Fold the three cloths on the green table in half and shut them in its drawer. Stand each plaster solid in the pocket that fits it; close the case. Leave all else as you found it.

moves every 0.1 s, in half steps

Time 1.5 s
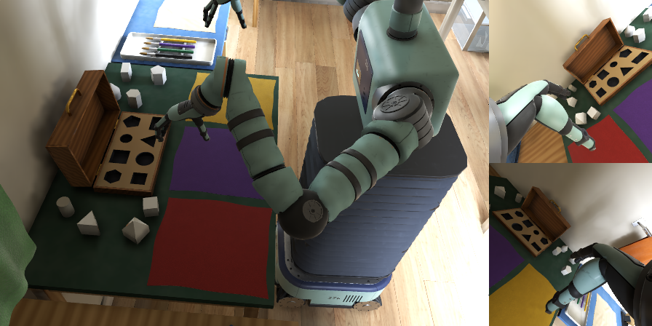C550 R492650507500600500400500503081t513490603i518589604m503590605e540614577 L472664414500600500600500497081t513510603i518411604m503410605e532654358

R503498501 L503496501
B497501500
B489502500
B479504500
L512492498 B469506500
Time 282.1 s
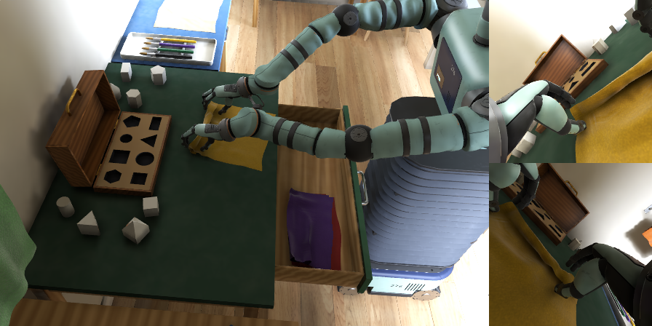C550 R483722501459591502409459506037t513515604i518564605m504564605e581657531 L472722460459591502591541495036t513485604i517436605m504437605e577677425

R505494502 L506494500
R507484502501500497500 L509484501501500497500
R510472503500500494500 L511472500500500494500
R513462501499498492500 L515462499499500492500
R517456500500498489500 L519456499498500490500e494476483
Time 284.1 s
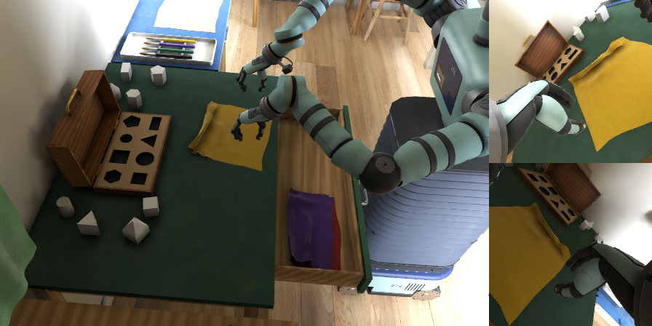C550 R513703506503600500400503506037t513515604i518564605m504564605e586624549 L511703454503600500600497494036t513485604i517436605m504437605e580668395

hold
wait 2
L501498502
R500498500 L499498503
hold
hold
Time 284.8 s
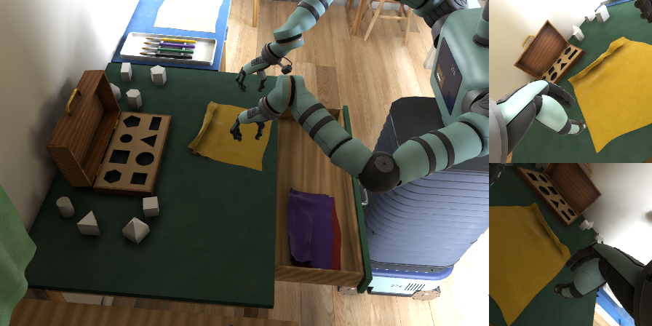C550 R513704506503600500400503506037t513515604i518564605m504564605e585624549 L510704454504600500600496494036t513485604i517436605m504437605e580668396

hold
R496500501500502500500t500499500i500501500m500501500 L491500504500502500500t500501500i500499500m500499500
R487506501501504502500 L478506504501504502500
R477514502499508503500 L464514507501508504500
R468522501500512504500 L454520509500512504500
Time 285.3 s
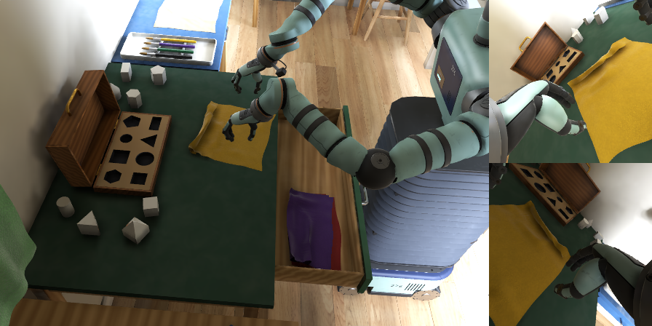C550 R509706506502600500401502511038t513514604i518565605m504565605e584627547 L503707455502600500599498489037t513485604i517436605m504436605e579669399

R467530502501512504500 L452528508500512504500
R468532501501512504500 L454532509501512504500
R475532501500512504500 L460534507500512504500
R479532502500508504500 L465532503500510504500
R484534502 L473532502
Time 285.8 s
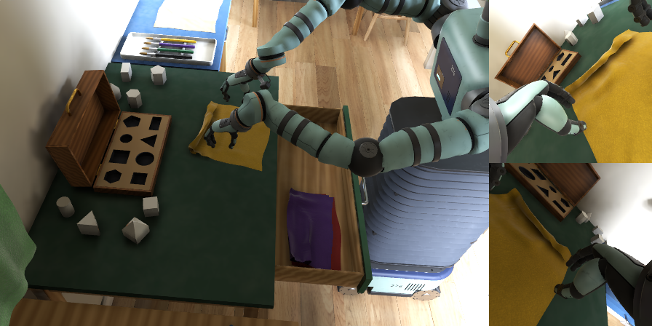C550 R500716506500600500402500521038t513514604i518565605m504565605e581640539 L491716457500600500598500479037t513486604i517435605m504436605e577672410

R487532501501502502500 L479532502
R492526501 L484526502
R496518501 L490518502501500502500
R499508503 L498506501
hold
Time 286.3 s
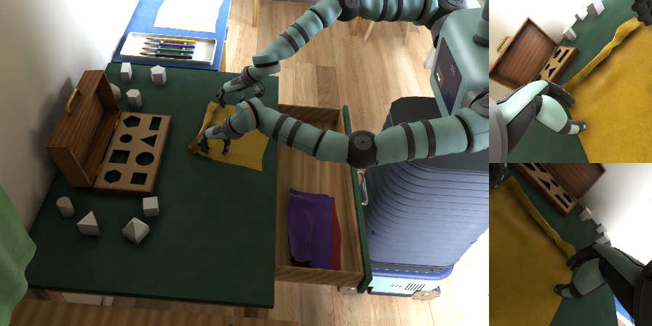C550 R497722506499600500402499521038t513514604i518565605m504565605e580648536 L487722457500600500598500479037t513486604i517435605m504436605e576673417

hold
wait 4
L506496500
hold
hold
hold
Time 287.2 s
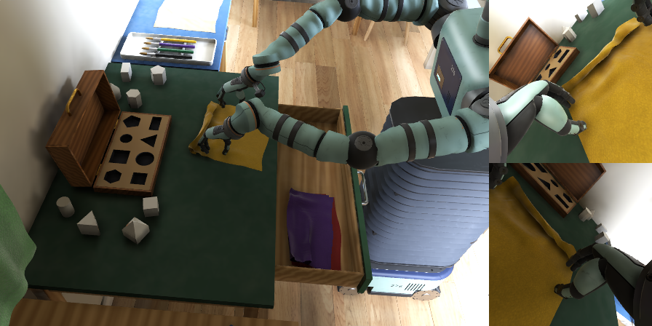C550 R497722506499600500402499521038t513514604i518565605m504565605e580648536 L487722457499600500598501479037t513486604i517435605m504436605e576674417

R504502500 L504502500
R504510500 L504508500
R505512502 L504510500
R505508502 L504508500
R505502502
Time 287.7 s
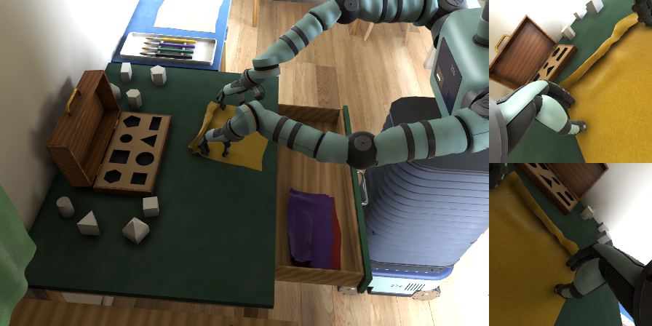C550 R498725506499600500402499521038t513514604i518565605m504565605e580650536 L487725457499600500598501479037t513486604i517435605m504436605e576674418

L504500500
hold
Rt499499500
Rt499502500i500498500m500498500 Lt500498500i500503500m500502500
Rt499504500i500496500m500495500 Lt500495500i500505500m500505500
hold
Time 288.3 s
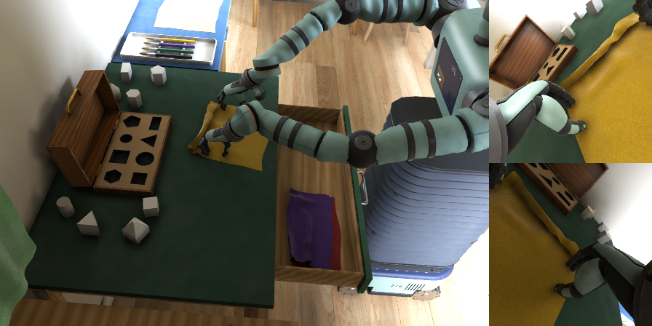C550 R498725506499600500402499521036t513515604i518563605m504564605e580650536 L487725457499600500598501479035t513485604i517437605m504437605e576674418

R503502501t499504500i500496500m500495500 Li500505500m500505500
Rt500505500i500496500m500495500 Lt500495500i500505500m500505500
Ri500496500m500495500 Lt500495500i500505500m500505500
Rt500505500i500496500m500495500 Lt500494500i500505500m500505500
Rt500501500i500496500m500495500 Lt500493500i500505500m500505500
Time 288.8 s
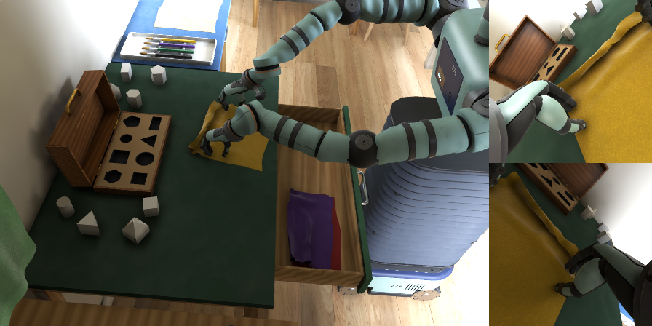C550 R498725506499600500402499521028t513516605i518557605m504556605e580650536 L488725457500600500598500479026t513484605i517444605m504445605e576674419

R501502502i500496500m500495500 Lt500498499i500505500m500505500
Ri500496500m500495500 Li500505500m500505500
Ri500496500m500495500 Li500506500m500505500
Ri500496500m500495500 Li500506500m500505500
Ri500495500m500495500 Li500506500m500505500
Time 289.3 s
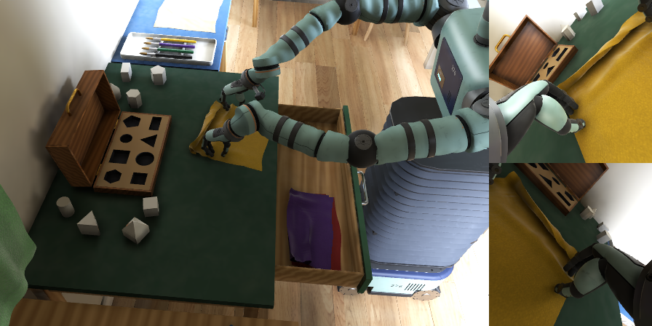C550 R498725506499600500402499521024t513515605i518552605m504551606e580650536 L487725457499600500598501479018t513482604i517451606m504452605e576674419

Ri500495500m500499500 Li500507499m500505500
Ri500495500 Li500502499m500505500
Ri500495500 Lm500505500
Ri500494500 Lm500505500
Ri500493500 Lt500491499i500509497m500502498
